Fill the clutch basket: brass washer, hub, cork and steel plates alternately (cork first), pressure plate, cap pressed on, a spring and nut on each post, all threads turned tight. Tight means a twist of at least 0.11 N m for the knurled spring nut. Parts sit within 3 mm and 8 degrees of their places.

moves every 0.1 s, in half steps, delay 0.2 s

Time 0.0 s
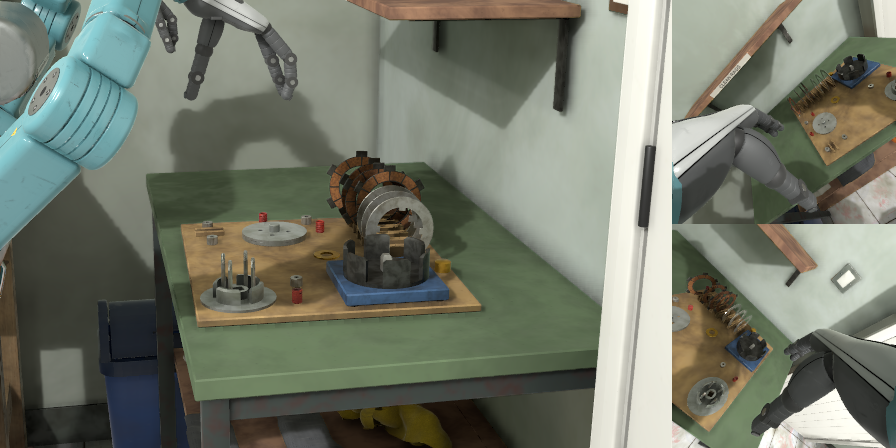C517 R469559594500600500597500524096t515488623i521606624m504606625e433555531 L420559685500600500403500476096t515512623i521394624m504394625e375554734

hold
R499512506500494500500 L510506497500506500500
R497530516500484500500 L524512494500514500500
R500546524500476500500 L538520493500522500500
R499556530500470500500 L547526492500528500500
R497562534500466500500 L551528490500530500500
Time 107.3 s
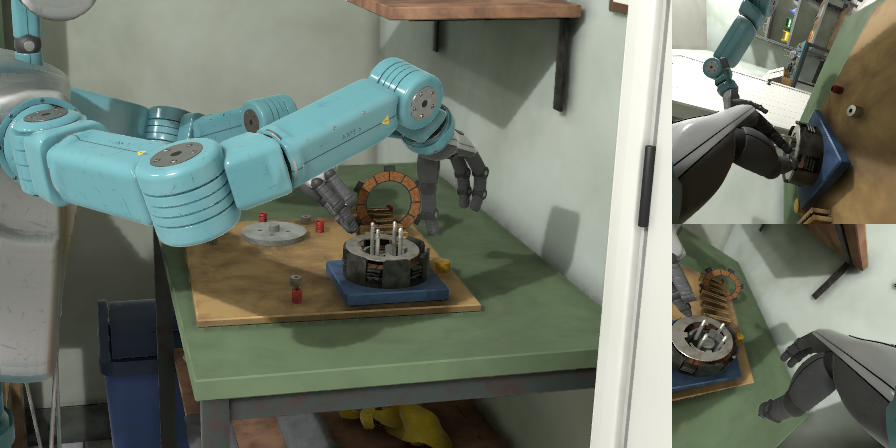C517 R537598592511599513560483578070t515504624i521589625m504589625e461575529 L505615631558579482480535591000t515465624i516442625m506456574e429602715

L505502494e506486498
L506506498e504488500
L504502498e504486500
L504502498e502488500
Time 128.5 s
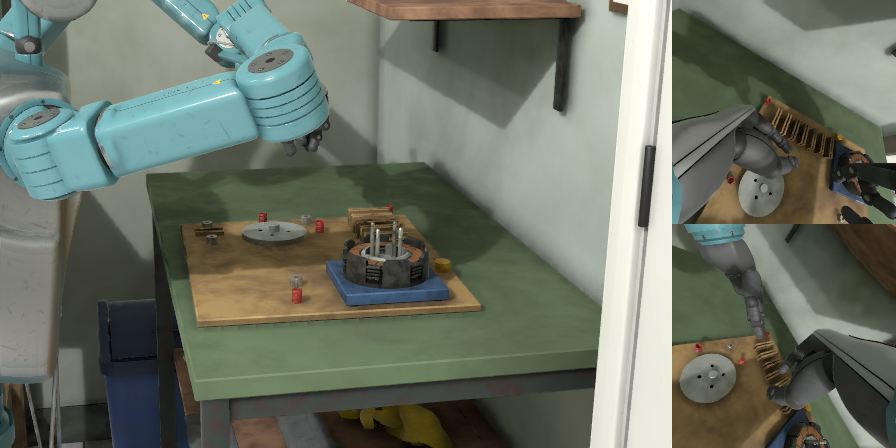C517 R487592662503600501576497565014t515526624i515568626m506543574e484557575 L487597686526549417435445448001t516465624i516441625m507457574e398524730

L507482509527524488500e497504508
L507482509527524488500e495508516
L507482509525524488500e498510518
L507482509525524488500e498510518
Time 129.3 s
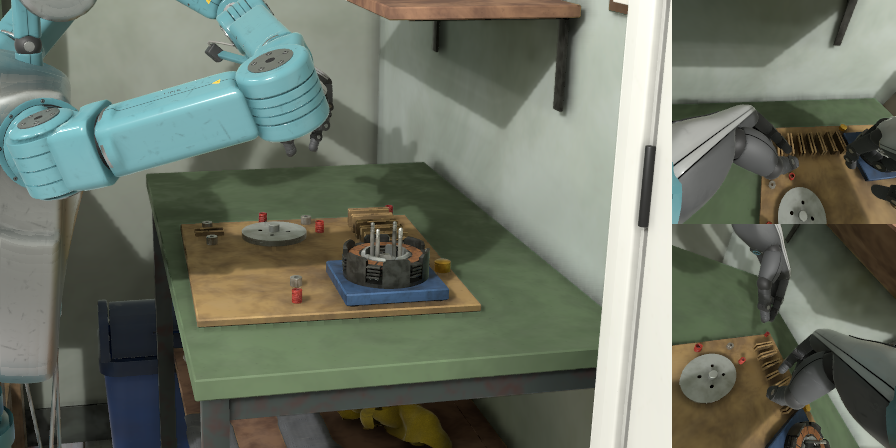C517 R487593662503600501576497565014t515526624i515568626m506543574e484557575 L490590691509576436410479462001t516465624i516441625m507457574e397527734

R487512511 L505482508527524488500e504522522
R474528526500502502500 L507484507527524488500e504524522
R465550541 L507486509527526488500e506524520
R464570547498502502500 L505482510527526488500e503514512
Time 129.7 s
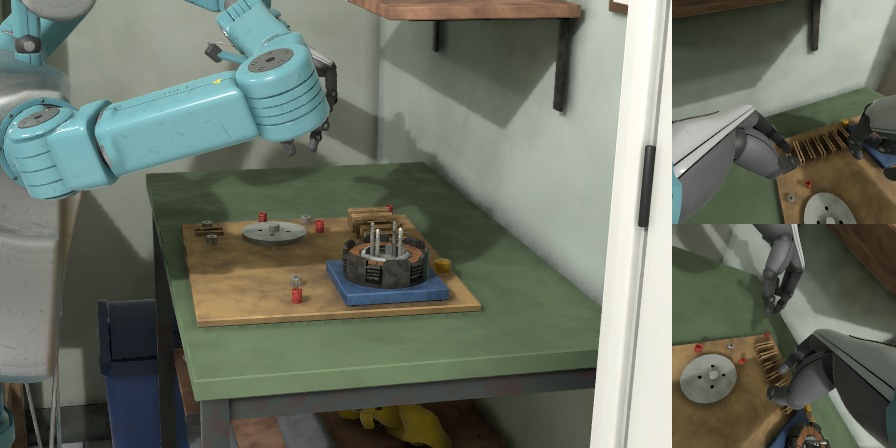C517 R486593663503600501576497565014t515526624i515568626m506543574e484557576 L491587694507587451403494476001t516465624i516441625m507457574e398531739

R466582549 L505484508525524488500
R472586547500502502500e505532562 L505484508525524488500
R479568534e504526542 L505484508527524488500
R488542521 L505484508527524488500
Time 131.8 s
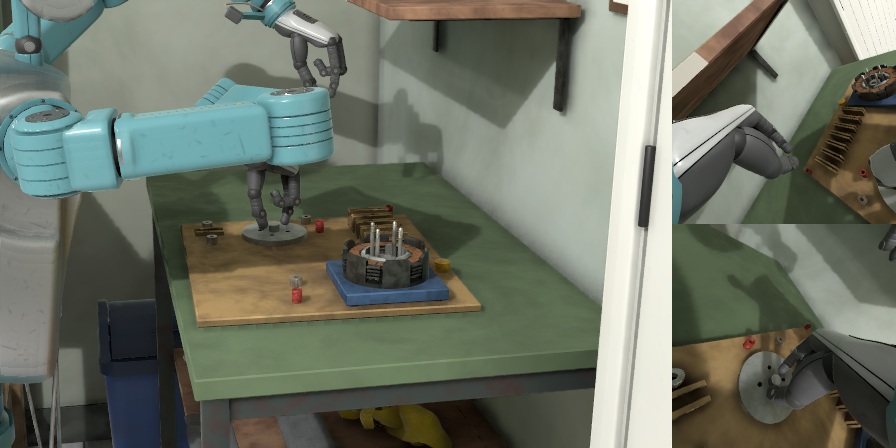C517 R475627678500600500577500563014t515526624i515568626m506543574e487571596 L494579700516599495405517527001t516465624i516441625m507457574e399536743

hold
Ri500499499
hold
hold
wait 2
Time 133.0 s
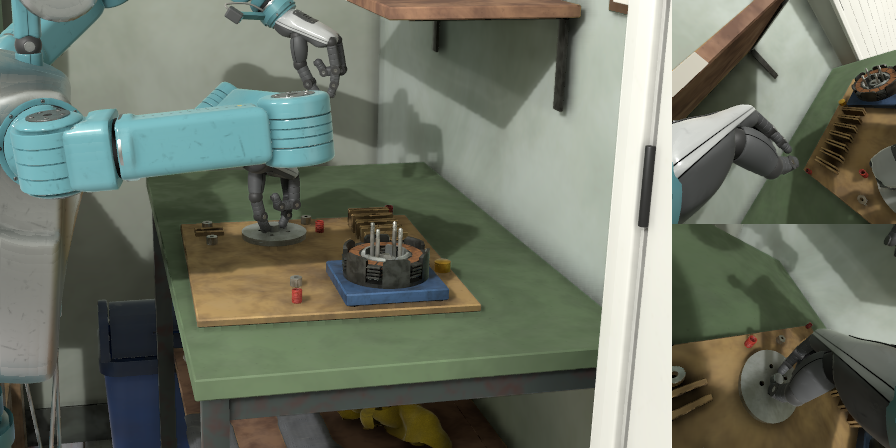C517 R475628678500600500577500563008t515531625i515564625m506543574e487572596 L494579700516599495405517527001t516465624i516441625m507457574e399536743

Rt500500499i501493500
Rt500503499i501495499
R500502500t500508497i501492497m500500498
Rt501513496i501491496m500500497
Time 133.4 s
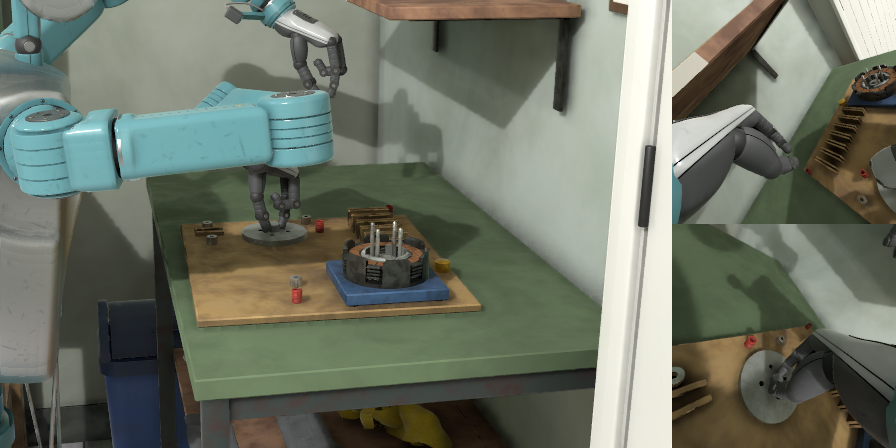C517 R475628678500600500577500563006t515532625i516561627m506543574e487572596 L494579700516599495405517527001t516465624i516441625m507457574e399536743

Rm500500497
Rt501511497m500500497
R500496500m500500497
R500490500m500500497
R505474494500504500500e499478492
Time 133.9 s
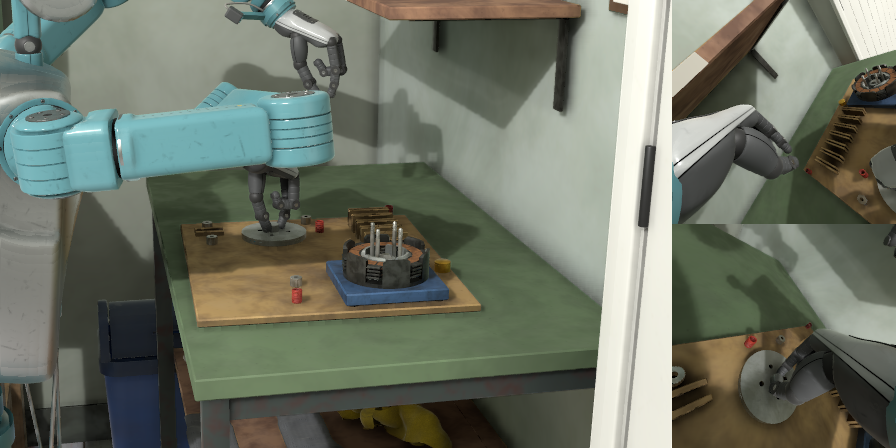C517 R475628678500600500577500563004t515533624i515561625m506544571e487572596 L494579700516599495405517527001t516465624i516441625m507457574e399536743

R516456481500508500500m500500497
R529444461500512500500
R542442444500514500500m500500497
R550448432500516500500
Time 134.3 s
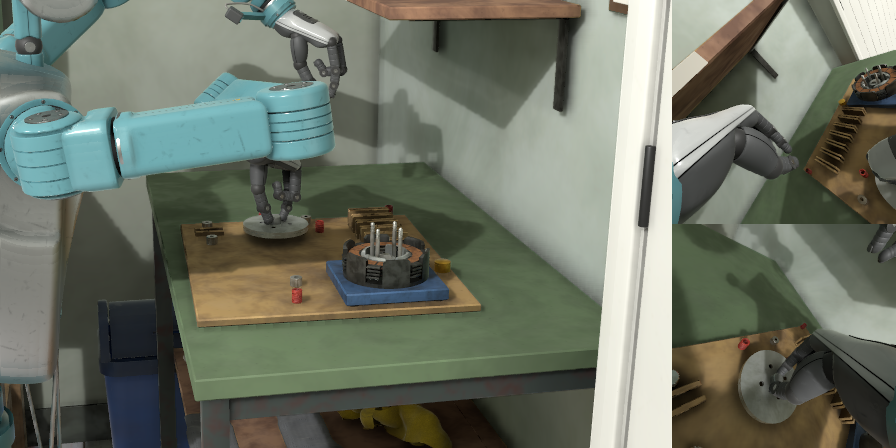C517 R477623676500600500579500561004t515533624i515561625m506544568e487568594 L494579700516599495405517527001t516465624i516441625m507457574e399536743

R556456425500518500500m500500497e491480420 L500500500
R558460423500518500500e487484421
R558464421500518500500e484490423
R560470421498520500500m500501499
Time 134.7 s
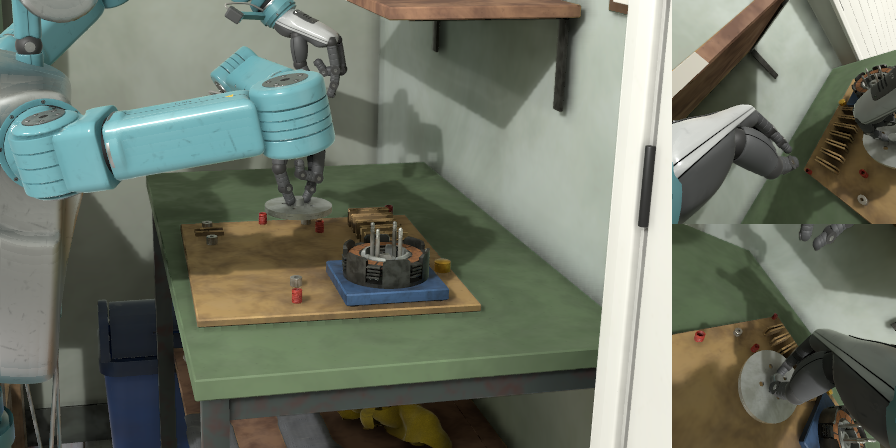C517 R487612662500600501586500551004t515533624i515561625m506544565e486564578 L494579700516599495405517527001t516465624i516441625m507457574e399536743

R559472419498520500500
R559476419500518500500
R559478419500518500500
R561484419498518498500e475506444
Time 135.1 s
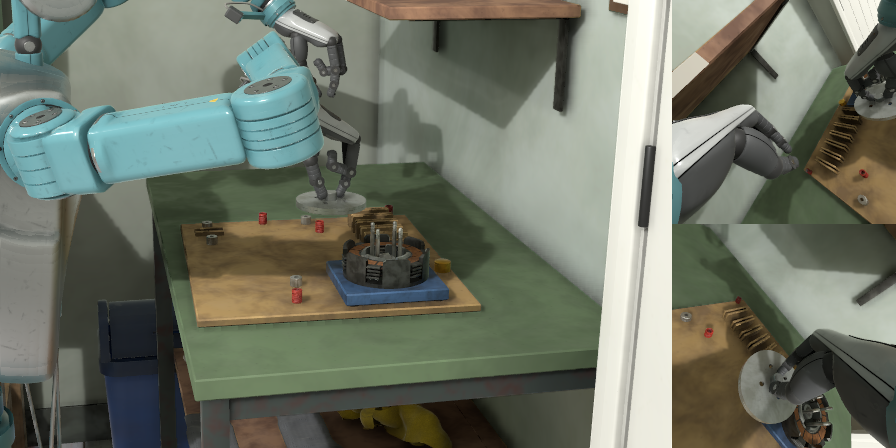C517 R498606647500600500592500540004t515533624i515561625m506544563e482563562 L494579700517599495405517527001t516465624i516441625m507457574e399536743

R561490419498518498500e473506446
R550498432500516500500
R532504455500510500500
R516508479
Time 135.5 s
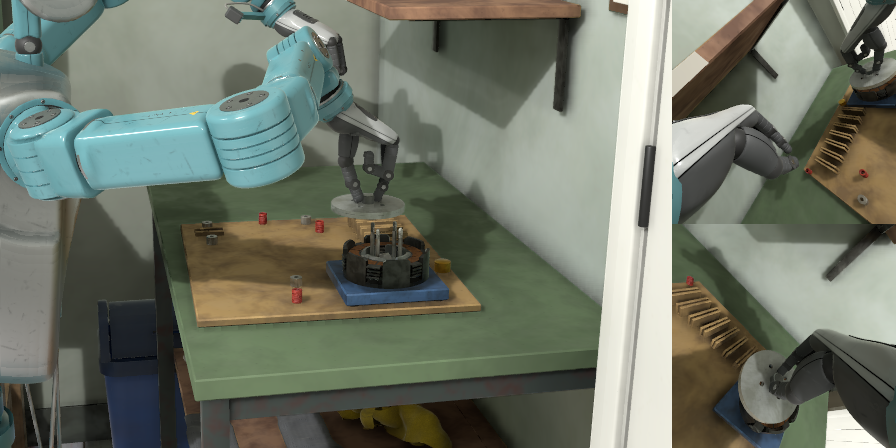C517 R513602627500600500597500526005t515533624i515561625m506545563e476565549 L494579700516599495405517527001t516465624i516441625m507457574e399536743

R505504494500502500500
hold
hold
hold
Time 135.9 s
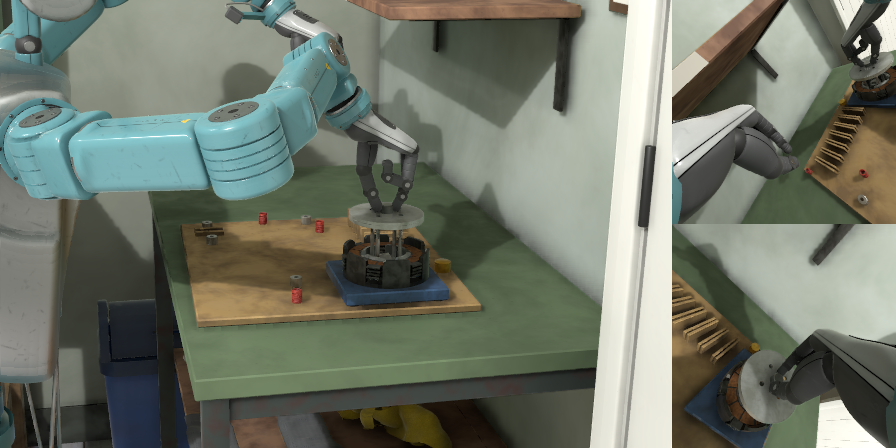C517 R517603621500600500598500521005t515533624i515561625m506545563e474567545 L494579700516599495405517527001t516465624i516441625m507457574e399536743

hold
R500506500498502498500
R498516500498504496500
R498520502
R500520500
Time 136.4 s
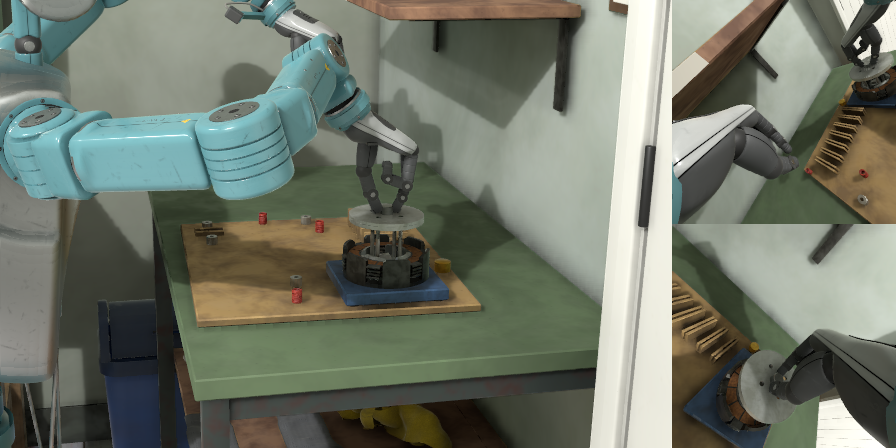C517 R517604621501600500598500520005t515533624i515561625m506545563e474567545 L494579700516599495405517527001t516465624i516441625m507457574e399536743

R500522500
R500526500
R500530500
R500530500
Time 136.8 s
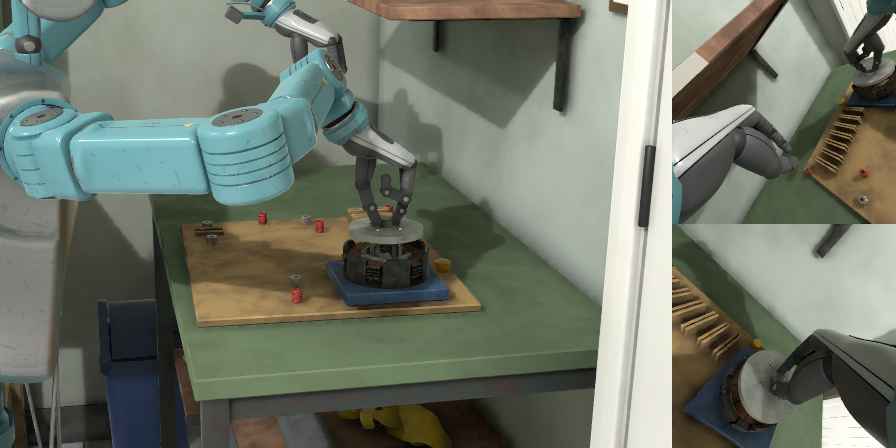C517 R517609621501600499598499519005t515533624i515561625m506545563e475569545 L494579700516599495405517527001t516465624i516441625m507457574e399536743

R500522500
R500514500
R500506500
hold
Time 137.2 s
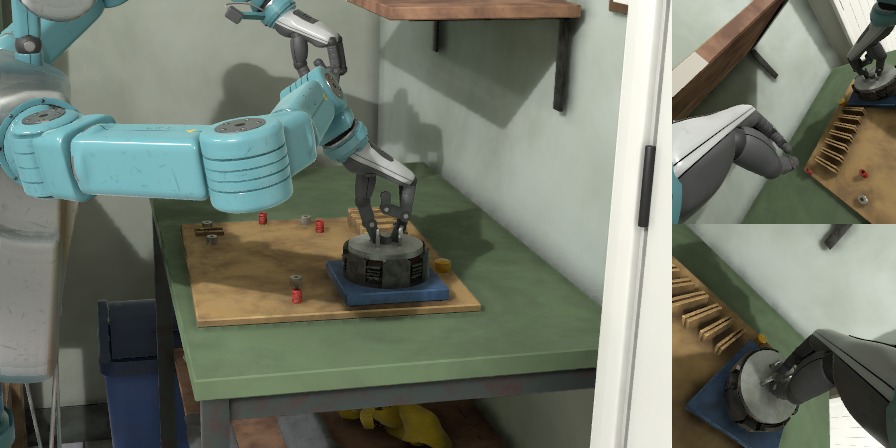C517 R517614621501600499598499519005t515533624i515561625m506545563e475571545 L494579700516599495405517527001t516465624i516441625m507457574e399536743

hold
R500500500t501508498i501493498 L506506475500504498500
R500498500t500503499i500498499 L514514449500510496500
R500482500t500499500i500501500 L524528428498514496500
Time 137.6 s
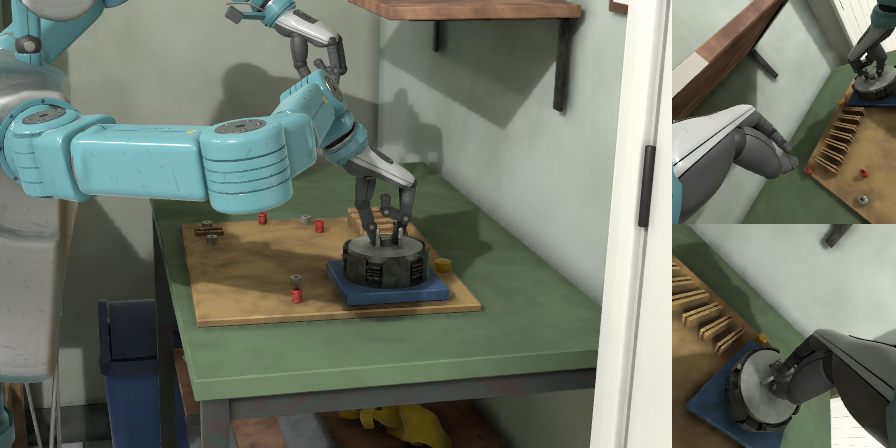C517 R517615621501600499598499519005t515533624i515561625m506545563e475571545 L494579700517598495405517527001t516465624i516441625m507457574e399536743

R500462500500496500500i500501500 L533538419498516496500
R502458502500488500500t500498500i500501500e496484496 L537546417498518494500
R506464503500480500500t500496500i500504500m500499503e494484495 L541550418497518492500e555528457
R513472509500472500500t500496500m500500504 L544554422498518494500e556534453
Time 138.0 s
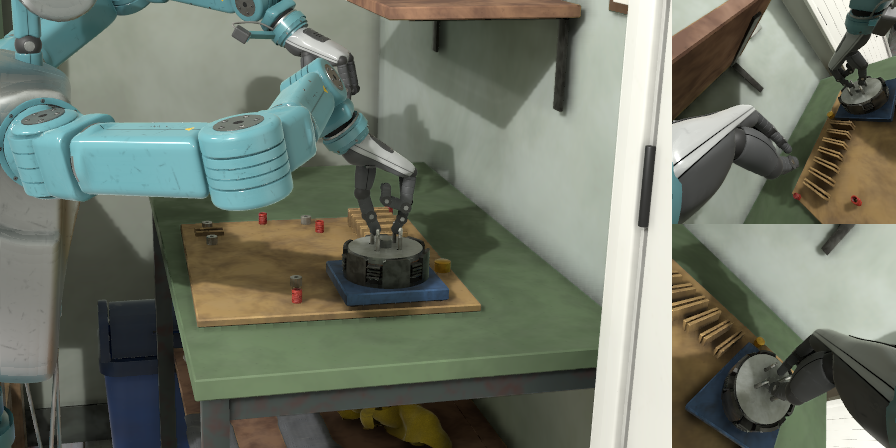C517 R517610621501600499598499521006t515532624i515562626m506545563e475570545 L500585684519598492409520537001t516465624i516441625m507457574e407539737

R519480514500466500500t500497500m500497506 L542552426498516494500e552540455
R522490518500464500500m500499506 L532538445498512494500
R524498520500464500500m500500504 L517522468
R524502522502464500500m500501504 L507510487500502498500
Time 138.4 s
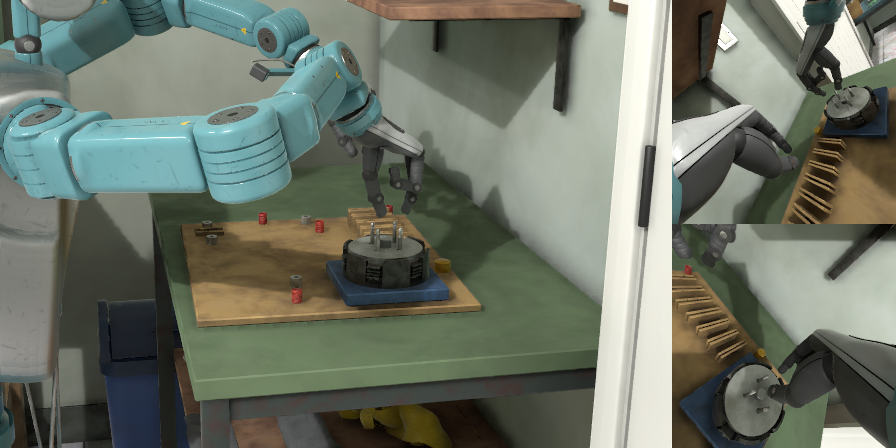C517 R521605623501600499591499542011t515528624i515566626m506543568e474568544 L509596667521597488416525548001t516465624i516441625m507457574e419546728

R526506522502464500500m500501503
R526510520500464500500
R524512520500464500500m500500502
R522514520500464500500
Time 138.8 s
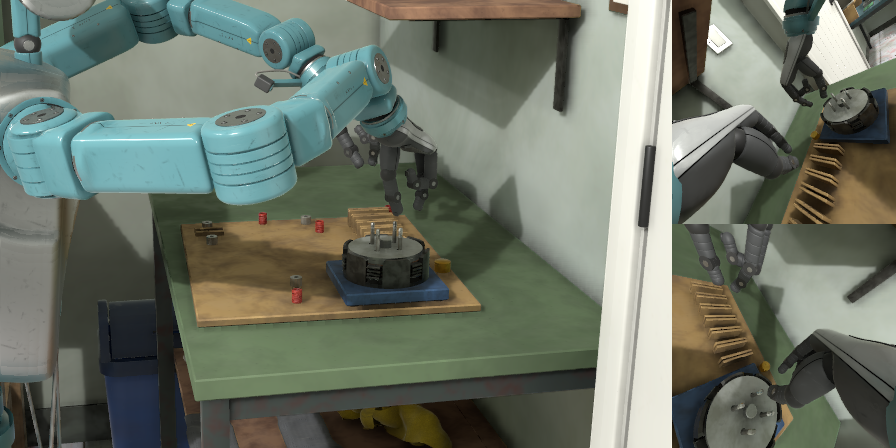C517 R526605628501600500576499565012t515528624i515566626m506543573e476569546 L511598664522597487417526549001t516465624i516441625m507457574e422549725

R524516518500464500500
R524516518500464500500
R522518518500464500500
R520520518500464498500
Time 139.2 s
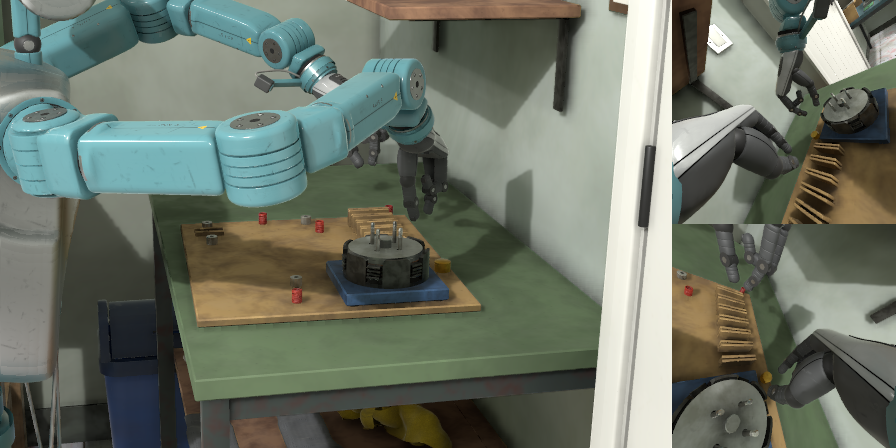C517 R531608632500600500556500583012t515528624i515566626m506543574e479571551 L511598664522597487417526549001t516465624i516441625m507457574e422549725

R519520516500464498500
R519522516500464500500
R519524514500464500500
R517526513500464500500
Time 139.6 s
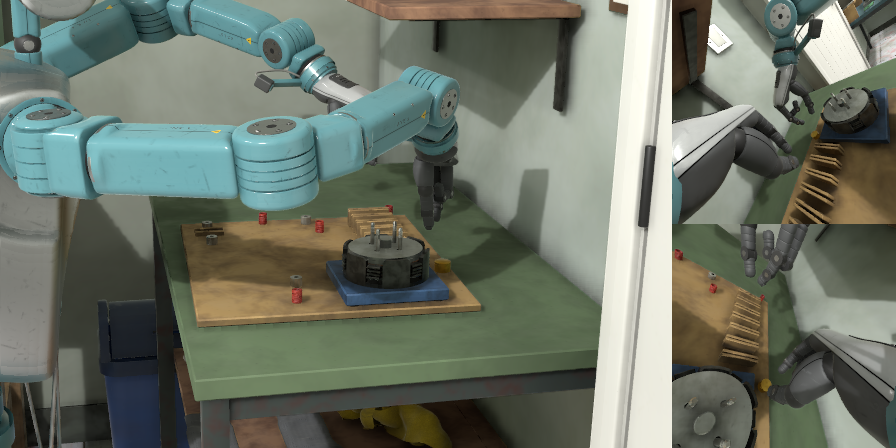C517 R535613636500600501532499595012t515528624i515566626m506543574e482574559 L511598664522597487417526549001t516465624i516441625m507457574e422549725

R515526511500466500500e514508547
R509522507500474498500
R504512504500484498500
R500506500500492500500 L500498500
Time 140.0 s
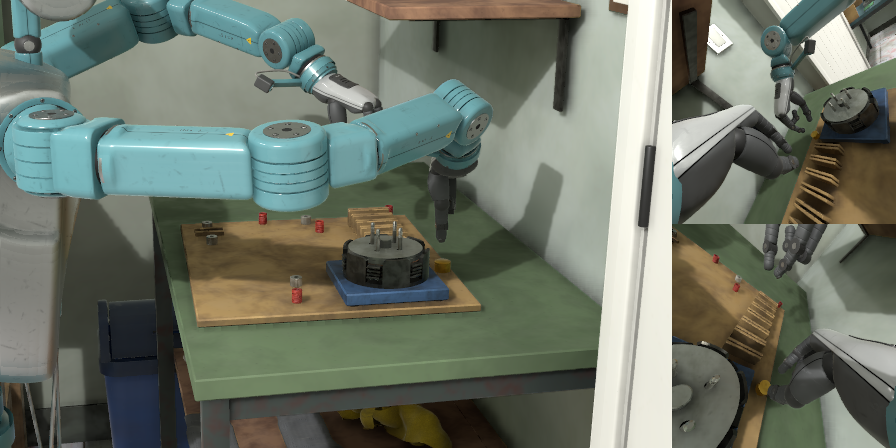C517 R539618639500600501507499600012t515528624i515566626m506543574e486577569 L511598664522597487417526549001t516465624i516441625m507457574e422549725

hold
hold
hold
hold
hold
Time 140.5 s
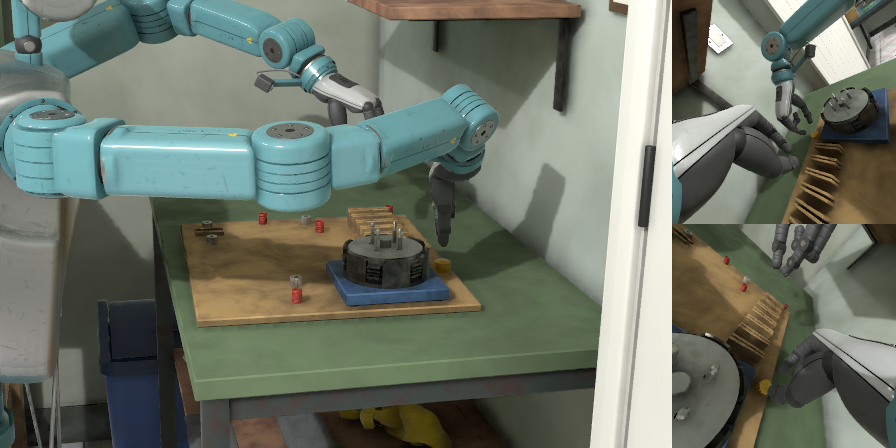C517 R539619639500600501501499600012t515528624i515566626m506543574e486578571 L511598664522597487417526549001t516465624i516441625m507457574e422549725

hold
hold
L500500502
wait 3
R502520502498500500500t500494500i499505500
R504540502
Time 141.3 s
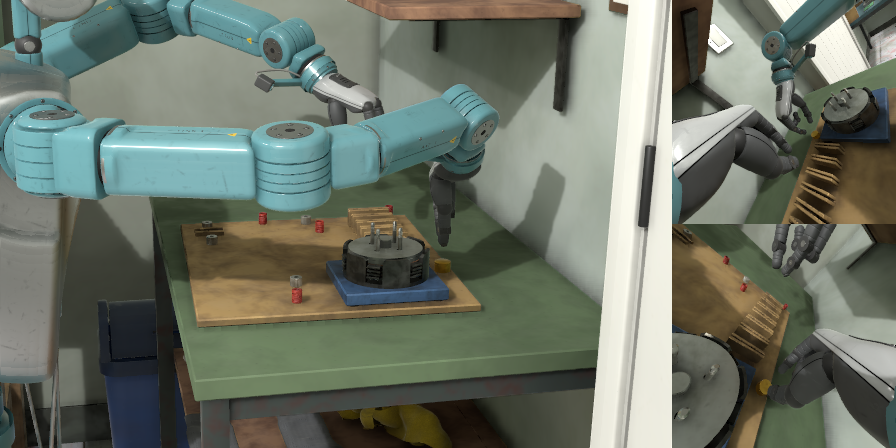C517 R539619639500600501502499600012t515528624i515566626m506543574e486578571 L511598665522597487417526549001t516465624i516441625m507457574e422549725

R504544502i500504500
R502536500
R500526500
R500518500
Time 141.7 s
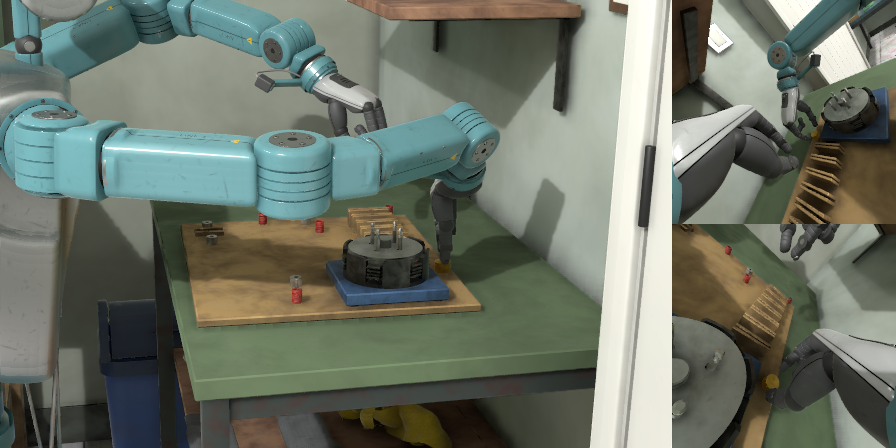C517 R540627639500600500502500600020t515523624i515571626m506543574e486581572 L511598665522597487417526549001t516465624i516441625m507457574e422549725

hold
R498502500
hold
hold
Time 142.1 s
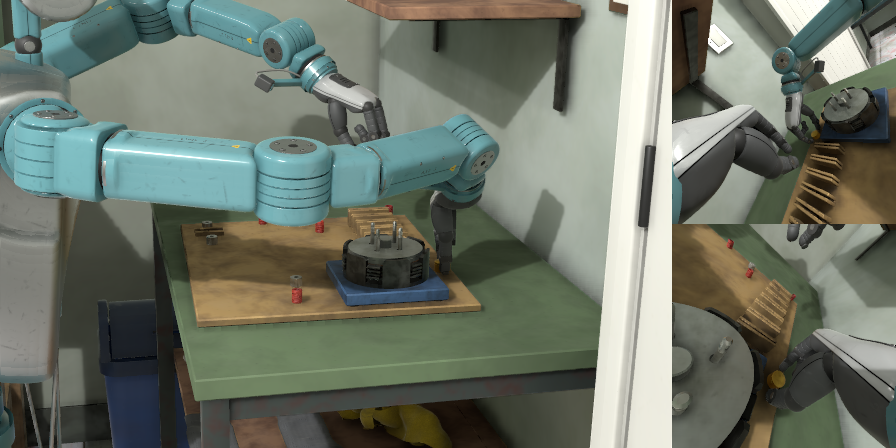C517 R540630639500600500501500600020t515522624i515571626m506543574e486583572 L511598665522597487417526549001t516465624i516441625m507457574e422549725

hold
Rt501505500i500494500
hold
Rt500505500i500494500
Rt500504500i500494500
Rt500503500i500494500
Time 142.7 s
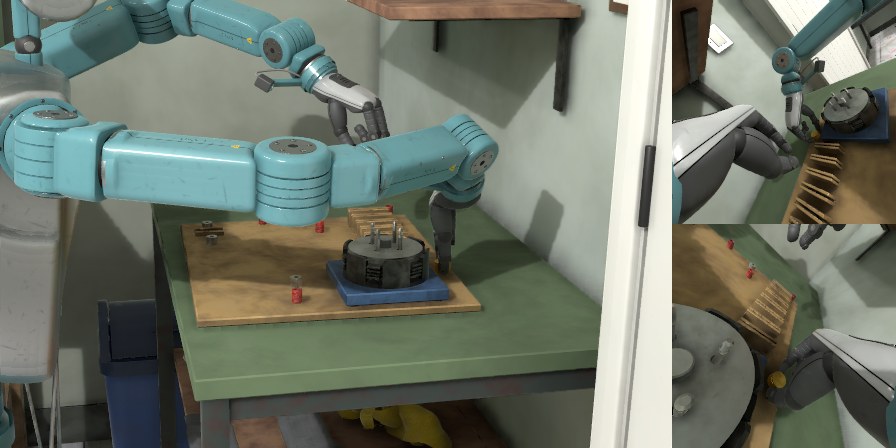C517 R540630639500600500501500600015t515526624i515567626m506543574e486583572 L511598665522597487417526549001t516465624i516441625m507457574e422549725

Rt500499500i500498499
Rt500504499i500495498m500500499
Rt500509498i501492497m500500497
Rt501510498i501492498
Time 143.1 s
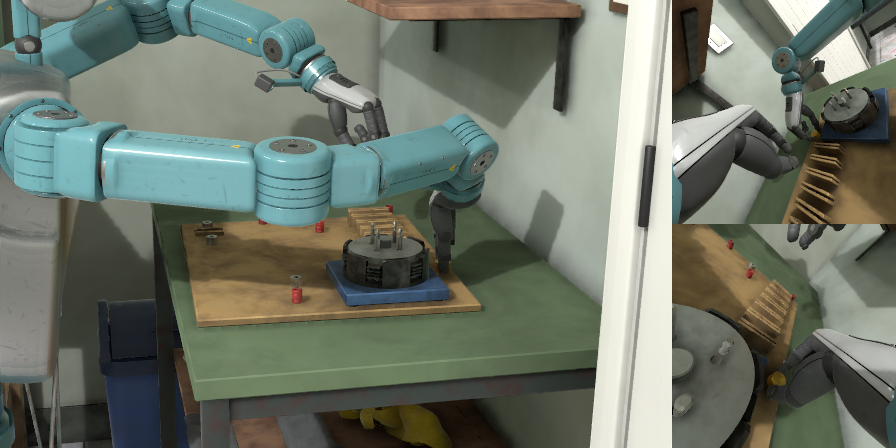C517 R540630639500600500502500600011t515527625i515564626m506543574e486583572 L511598665522597487417526549001t516465624i516441625m507457574e422549725

Rt501510498i501492498m500500497
R500496500m500500497
R500490500m500500497
R498472498500498500500m500500497
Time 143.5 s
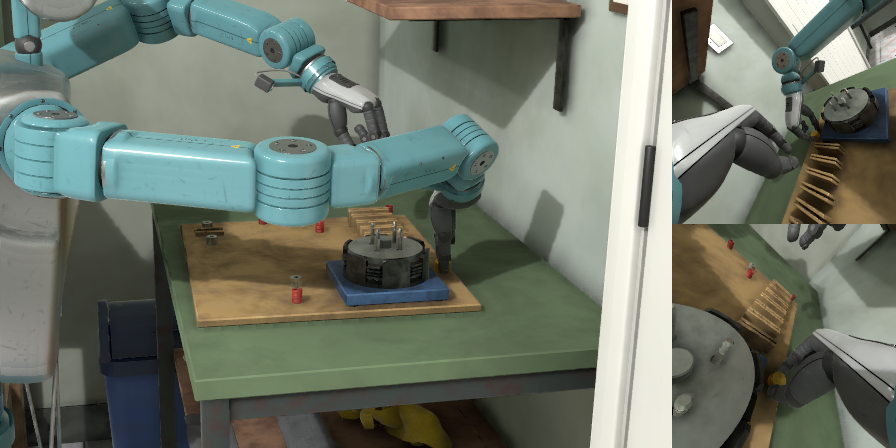C517 R540630639500600500502500600010t515528624i515563625m506543571e486583572 L511598665522597487417526549001t516465624i516441625m507457574e422549725

R494450495500494500500
R485430487500490500500m500500497
R472420478500486500500e494460474
R459422467500484500500m500500497
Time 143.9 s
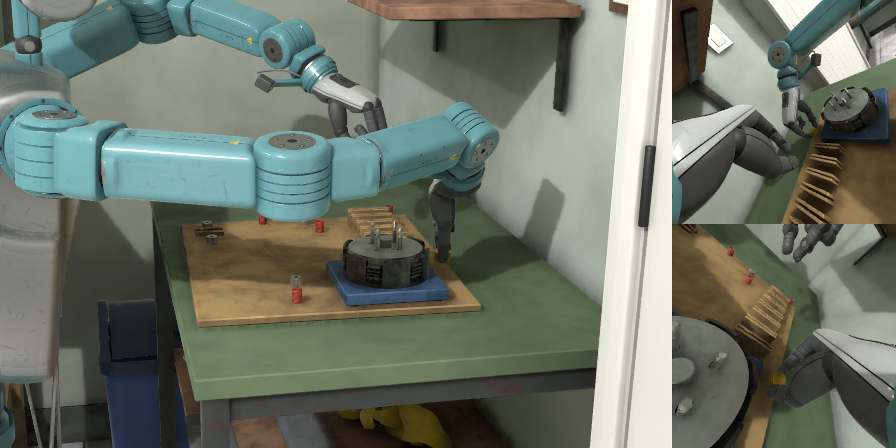C517 R539624639500600500500500600010t515528624i515563625m507544568e486581572 L511598665522597487417526549001t516465624i516441625m507457574e422549725

R446432456500482500500
R437450447500482502500m500501498
R431468442498484502500
R440488451498486502500
